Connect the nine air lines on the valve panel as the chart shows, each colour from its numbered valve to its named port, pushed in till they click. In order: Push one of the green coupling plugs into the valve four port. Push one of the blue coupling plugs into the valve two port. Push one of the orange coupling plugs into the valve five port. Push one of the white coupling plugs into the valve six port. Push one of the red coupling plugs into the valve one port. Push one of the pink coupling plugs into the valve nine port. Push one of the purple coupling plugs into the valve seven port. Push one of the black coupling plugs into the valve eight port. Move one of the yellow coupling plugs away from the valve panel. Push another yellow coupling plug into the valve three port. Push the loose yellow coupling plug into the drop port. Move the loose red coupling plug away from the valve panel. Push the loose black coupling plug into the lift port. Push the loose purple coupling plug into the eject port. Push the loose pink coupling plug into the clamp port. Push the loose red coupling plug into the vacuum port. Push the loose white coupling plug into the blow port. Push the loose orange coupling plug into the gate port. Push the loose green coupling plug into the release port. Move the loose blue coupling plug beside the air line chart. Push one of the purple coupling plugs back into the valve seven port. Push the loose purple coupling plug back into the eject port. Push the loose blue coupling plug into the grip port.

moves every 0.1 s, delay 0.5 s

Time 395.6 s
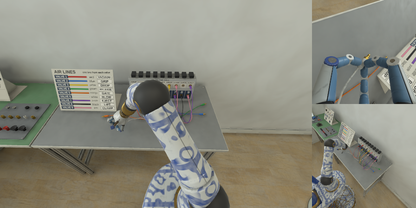C548 R439670360445583507453463580009t500485632i507504629m488507632e500557309 E500548

R538471499502523501500
R537470501502524500500i497498499
R531475501501520500500
R519484501500513500500
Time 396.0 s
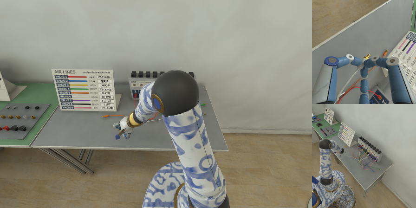C548 R453662349446581524467454582008t500485632i507504629m488507632e512543297 E500548

R510491502500508499500
R507493502501506499500t500508494i499500501m509490490
R507493501501505500500t500506495i502501503m507491492
R507493502500505500500t500507495
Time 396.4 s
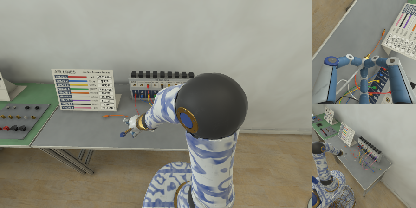C548 R470650349455578543496450586008t500485632i507504629m488507632e522535281 E500548

R508494502500505499500
R508494501500505499500
R508494501501506499500
R508494502500506500500e500498491
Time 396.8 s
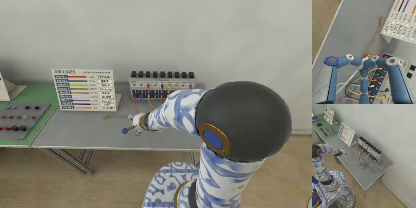C548 R476645349462578550508449586008t500485632i507504629m488507632e527532274 E500548

R508495502500507500500i499500500m508491491e502503487
R510495504501508500500t500508494i497499499m509490490
R510491506502509500500t500509493i496498498m510490489
R510491506502509501500t500510493i495497498m511489489
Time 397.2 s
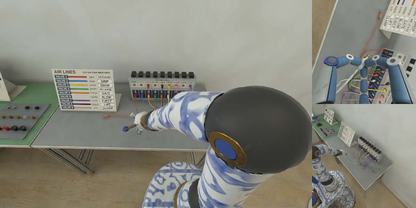C548 R479642349466578552514449585010t500485632i509505631m488507632e529532271 E500548

R512491506502510501500t500508494i498499499m509490490
R514492511504512502500t500507495i500500501m508491492
R515493520507517505500i499499500m509491491
R516496529509519507500i500500501m508491492
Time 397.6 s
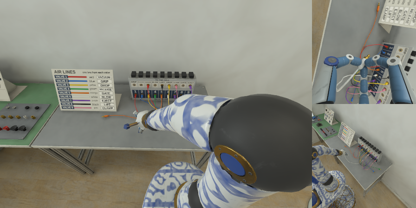C548 R483640350471578555522449583010t500485632i509505631m488507632e528532267 E500548

R514501533509517508500i499500500m509491491e479505518
R510504533509515508500t500509494i497498499m510490490e476507523
R508506537508515510500t500510493i495497498m511489489e474510529
R509507543507516512500i495497497m511489488
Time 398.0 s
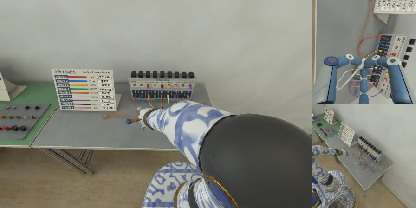C548 R488636354478576561535447578010t500485632i509505631m488507632e524532261 E500548

R510508547504517512500
R510509548500516512500
R508509547497514510500
R508511547495512508500
